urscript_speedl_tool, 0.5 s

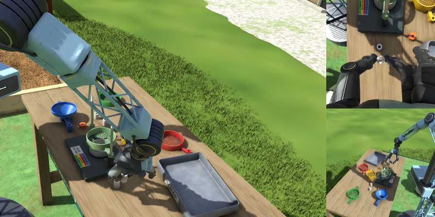R -40 795 840, -23 89 38, 86 0 51, 15, tips 0 -21 175, 30 95 176, 0 18 177, -30 94 176. Base. Camera 1652, 6 52 85, 99 -12 0

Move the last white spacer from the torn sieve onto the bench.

speedl(in_tool([-0.072, -0.001, 0.095, 0.00, 0.00, 0.00]), a=5)
rq_move(254)
set_thumb([0.000, 0.000, 0.000])
set_index([0.000, 0.000, 0.000])
set_middle([0.000, 0.000, 0.000])
set_ring([0.000, 0.000, 0.000])
set_base([0.000, 0.000, 0.000])
